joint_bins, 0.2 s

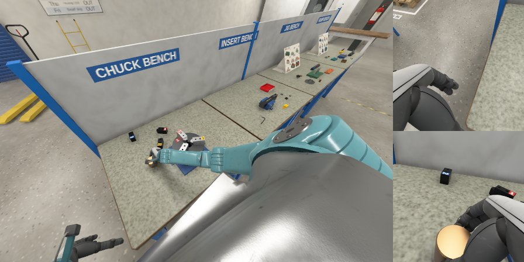R joints 27 15 -44 56 -2 -30 87, 552 -156 46, 23 43 -87, 88 -48 0, 48, tips 14 14 124, 22 76 125, 3 77 125. L joints -2 24 -33 140 8 -103 96, 288 118 228, -3 -55 -84, -68 -60 42, 96, tips 15 12 123, 21 -106 124, 4 -106 125. Torso joints 565. Base. Head -45 47. Camera 73 -56 743, 49 -48 -73, -70 -71 0

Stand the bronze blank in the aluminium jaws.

119 151 131 180 136 92 134 88 128 128 128 128 128 128 128 128 128 128 128 128 128 128 128 128 255 128 128 128 128 128 128 128 128 128 128 128 128 128 128 128
